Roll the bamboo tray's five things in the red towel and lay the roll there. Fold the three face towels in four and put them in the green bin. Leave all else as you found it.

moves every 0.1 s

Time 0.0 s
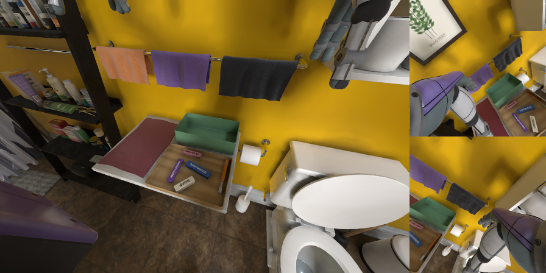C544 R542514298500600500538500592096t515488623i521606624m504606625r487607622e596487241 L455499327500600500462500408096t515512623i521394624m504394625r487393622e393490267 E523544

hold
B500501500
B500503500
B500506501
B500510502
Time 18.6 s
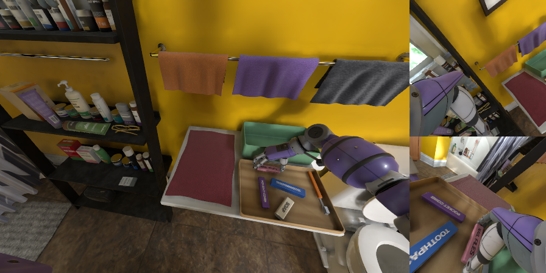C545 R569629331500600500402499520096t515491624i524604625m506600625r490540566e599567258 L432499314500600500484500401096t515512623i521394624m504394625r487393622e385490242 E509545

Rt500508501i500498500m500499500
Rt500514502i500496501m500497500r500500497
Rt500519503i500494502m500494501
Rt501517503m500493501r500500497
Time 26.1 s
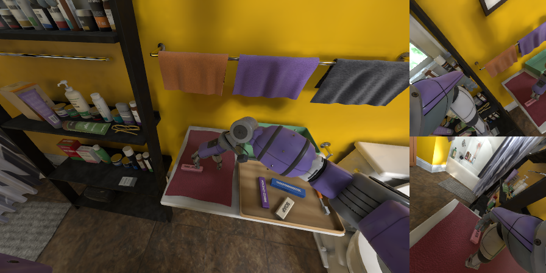C545 R504616324500600500401500516066t515504625i523583626m506587626r490540566e581571272 L432499314500600500484500401096t515512623i521394624m504394625r487393622e385490242 E509545

R532499488t500508499i500496499m500489499
R532498488t500511500i500496500m500494500
R531498489t500511500m500496500
R532499488t500502500i500496500m500498500e525493482
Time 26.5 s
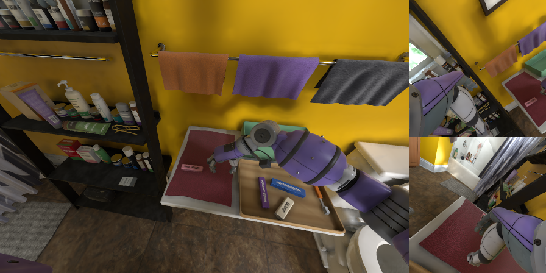C545 R517615319500600500401500516048t515514624i523576626m506576625r490540566e592570264 L432499314500600500484500401096t515512623i521394624m504394625r487393622e385490242 E509545

R532499488t500500499i500499500m500499500
R533498489t500500499i500499500m500499500
R533498488t500507499i500497499m500497499r500500499
R531499489t500502501i500501500m500501500r499500500
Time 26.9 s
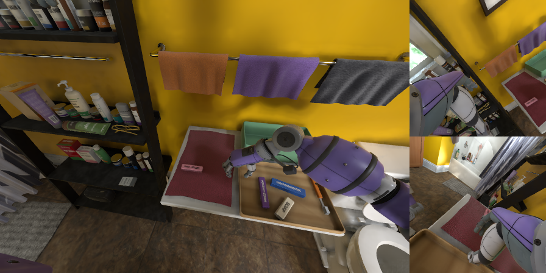C545 R531615314500600500401500516043t515516624i523574625m506574625r490540566e601567256 L432499314500600500484500401096t515512623i521394624m504394625r487393622e385490242 E509545

R531500489t500502501i500499500m500499500r499500500
R528501490i500502500m500502500r500500501
R527503491m500501500
R523505492
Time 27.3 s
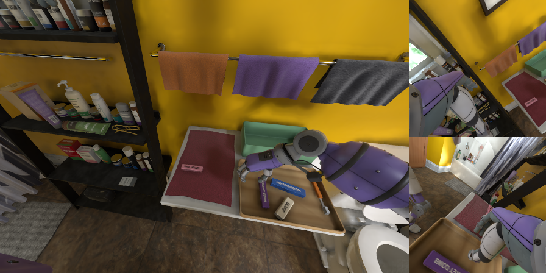C545 R543615310500600500401500516042t515518625i523575625m506575625r490540566e608565248 L432499314500600500484500401096t515512623i521394624m504394625r487393622e385490242 E509545

R520507493
R519508494
R517507494
R514507495
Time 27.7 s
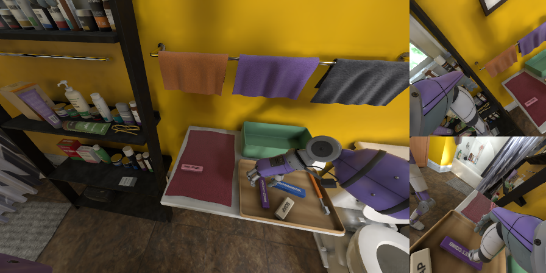C545 R551618307500600500401500516042t515518625i523575625m506575625r490540566e611564242 L432499314500600500484500401096t515512623i521394624m504394625r487393622e385490242 E509545

R512506496
R509504497
R505502498
hold
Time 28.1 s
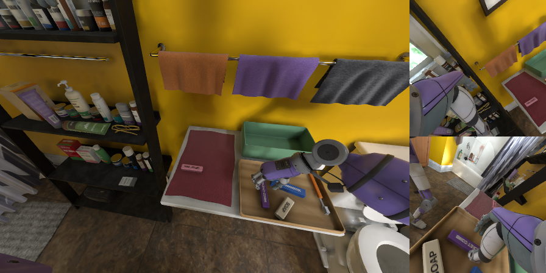C545 R555620305500600500401500516042t515518625i523575625m506575625r490540566e612563240 L432499314500600500484500401096t515512623i521394624m504394625r487393622e385490242 E509545

R501500500
hold
hold
R500502500
R500504500
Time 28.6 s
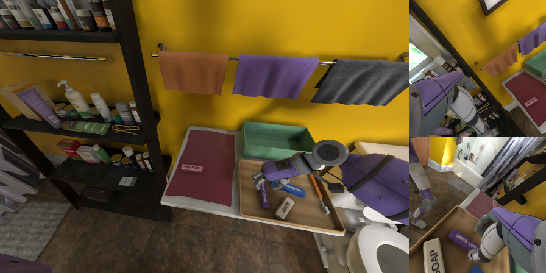C545 R555621305500600500401500516042t515518625i523575625m506575625r490540566e612563240 L432499314500600500484500401096t515512623i521394624m504394625r487393622e385490242 E509545

R500506499
R500508499
R499511499e499501501
R499513500
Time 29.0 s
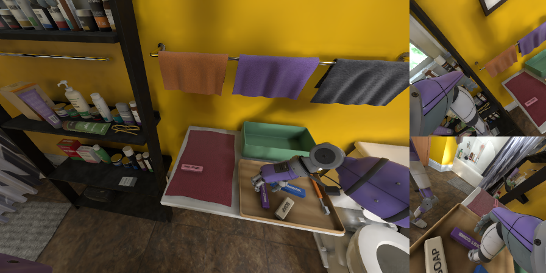C545 R555624305500600500401500516042t515518625i523575625m506575625r490540566e612564240 L432499314500600500484500401096t515512623i521394624m504394625r487393622e385490242 E509545

R500512500
R500511500
R500507500
R499504500
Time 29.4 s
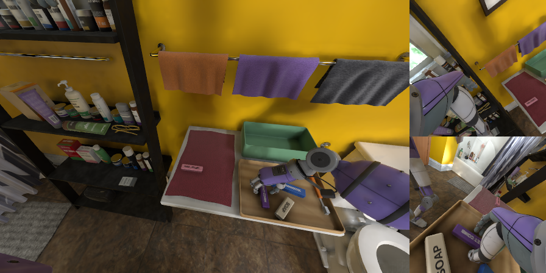C545 R555628305500600500401500516042t515518625i523575625m506575625r490540566e611566240 L432499314500600500484500401096t515512623i521394624m504394625r487393622e385490242 E509545

R500502500
hold
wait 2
Rt500505500i500496500m500495500
hold
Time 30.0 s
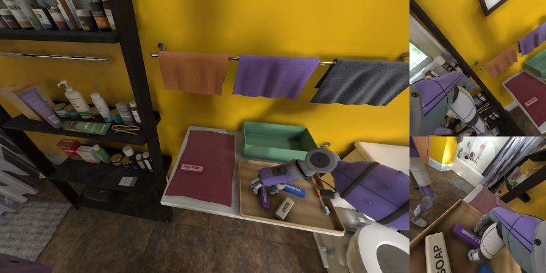C545 R555629305500600500401500516042t515518625i523575625m506575625r490540566e611566240 L432499314500600500484500401096t515512623i521394624m504394625r487393622e385490242 E509545

Rt500505500i500496500m500495500
Rt500505500i500496500m500495500
Rt500504500i500496500m500495500
Rt500505500i500496500m500495500
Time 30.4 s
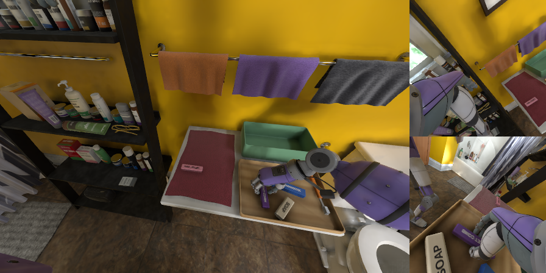C545 R555629305500600500401500516029t515525625i523569625m506568625r490540566e611566240 L432499314500600500484500401096t515512623i521394624m504394625r487393622e385490242 E509545

Rt500505500i500496500m500495500
Rt500505500i500496500m500499500
Rt500500499i500496501
Rt500505499i500499500m500497499r500500499
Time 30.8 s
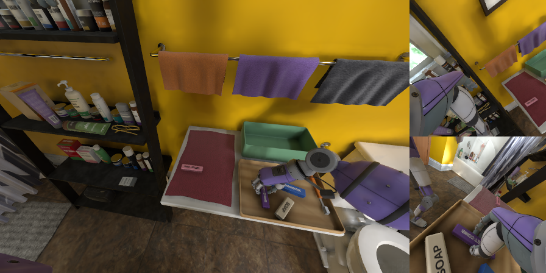C545 R555628305500600500401500516024t515527625i524566626m506566626r490540566e611566240 L432499314500600500484500401096t515512623i521394624m504394625r487393622e385490242 E509545

Rt500510497i500497499m500494498r500500498
Rt501516496i499495498m500492498r500500497
Rt501516496i499494498m499492497r500500497
Rr500500497
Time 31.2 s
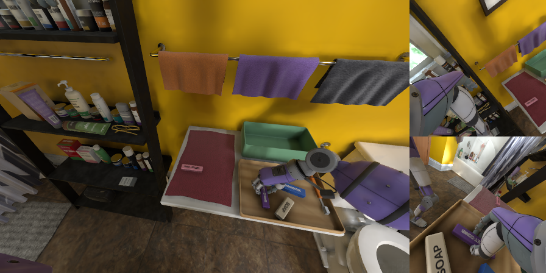C545 R555629305500600500401500516022t515529624i523565625m507565626r490540563e611566240 L432499314500600500484500401096t515512623i521394624m504394625r487393622e385490242 E509545

Ri499494498r500500497
Rm500492497r500500497
Rr500500497
R500499500
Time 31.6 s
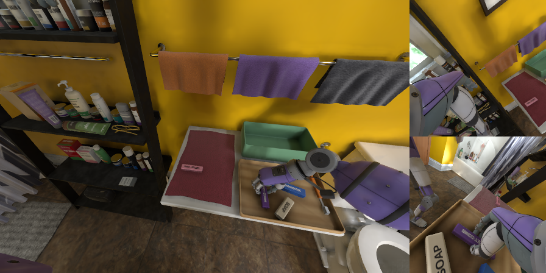C545 R555629305500600500401500516021t515529624i523565625m506565625r490540560e611566240 L432499314500600500484500401096t515512623i521394624m504394625r487393622e385490242 E509545

R500497500500501500500r500501497
R500493500
R499490500500501500500
R498487501500503500500r500501499
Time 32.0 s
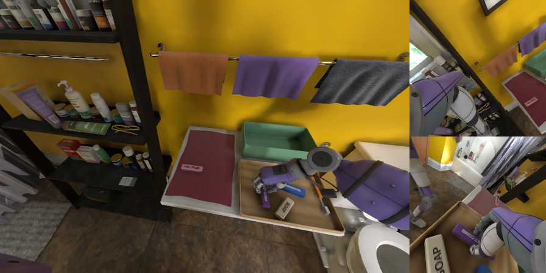C545 R555626305500600500401500517021t515529624i523565625m506565625r490541557e611565239 L432499314500600500484500401096t515512623i521394624m504394625r487393622e385490242 E509545

R497485502500506500500
R494486503500509500500
R491488505500512500500
R487492506500514500500
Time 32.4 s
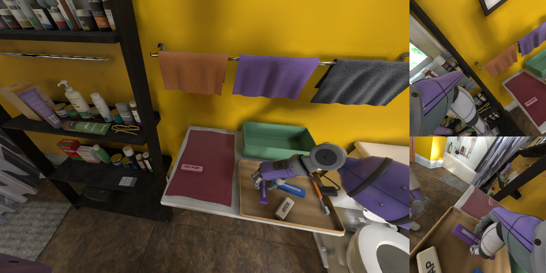C545 R553620306500600500404500529021t515529624i523565625m506565625r490542556e612563239 L432499314500600500484500401096t515512623i521394624m504394625r487393622e385490242 E509545

R485494507500516500500
R483495508500518500500
R483495508500519500500
R484495508500519500500
